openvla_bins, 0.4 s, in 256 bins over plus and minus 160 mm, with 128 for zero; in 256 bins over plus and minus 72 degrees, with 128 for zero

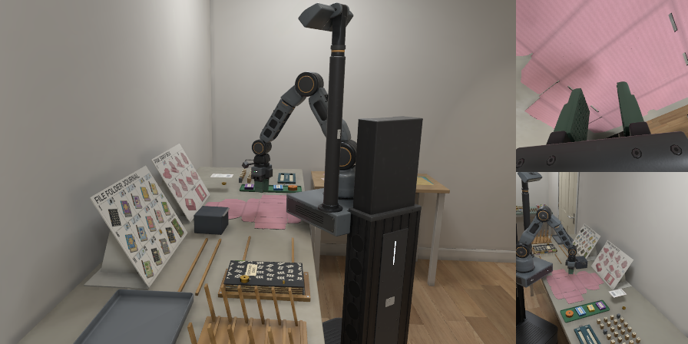R 17 73 1803, 0 98 22, 52 -19 83, 36. Base. Camera 581, 1 -97 -22

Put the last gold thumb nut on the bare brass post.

128 128 127 128 128 128 97 148 128 127
